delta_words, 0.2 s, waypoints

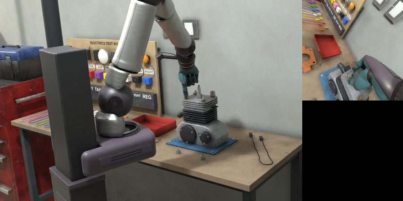R 109 432 1675, 1 100 -1, 12 1 99, 5, tips 15 33 124, 16 60 125, 7 45 63, -10 43 56, -22 42 51. Base. Camera 1451, -2 26 97, 100 7 0

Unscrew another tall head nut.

R up 1 away 1 ccw 31 tipleft 1 close 5t501517494i503482493m500500500r500500500l501500500 B500500500
